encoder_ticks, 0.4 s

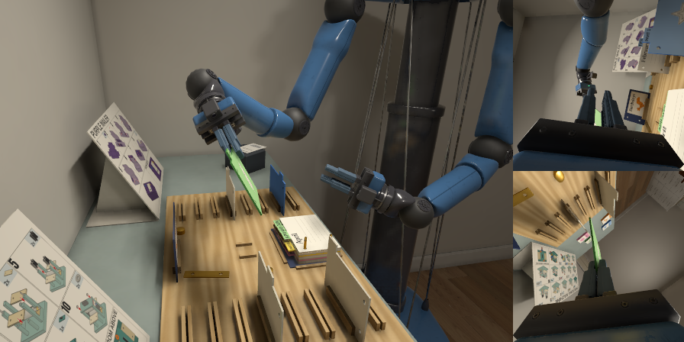R joints 24 23 98 60 -95 -24, 620 -250 276, 52 71 -47, -53 70 48, 6. L joints -28 -7 85 123 -56 -36, 399 -126 183, 24 -91 34, 20 -30 -93, 16. Torso joints 707. Base. Camera 1171 103 489, -82 -45 -36, -49 87 1
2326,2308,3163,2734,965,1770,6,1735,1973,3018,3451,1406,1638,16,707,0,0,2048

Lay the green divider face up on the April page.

2373,2220,3340,2877,878,1995,0,1816,2073,2973,3458,1242,1623,16,707,0,0,2048
